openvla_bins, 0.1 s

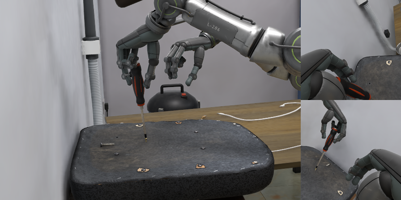R 97 -71 1563, -29 95 -15, -80 -32 -51, 44, tips 18 24 148, 28 86 149, 8 86 149, -12 48 79, -26 47 71. L -29 -53 1322, -6 97 25, 73 21 -65, 35, tips 18 -29 148, 28 -81 149, 8 -82 150, -12 -48 79, -25 -47 71. Camera 672, -4 -97 -23

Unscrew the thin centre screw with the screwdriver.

128 128 128 128 128 128 99 128 128 128 128 128 128 128 128 128 128 128 128 128 128 128 128 128 128 128 128 128 78 128 128 128 128 128 128 128 128 128 128 128 128 128 128 128
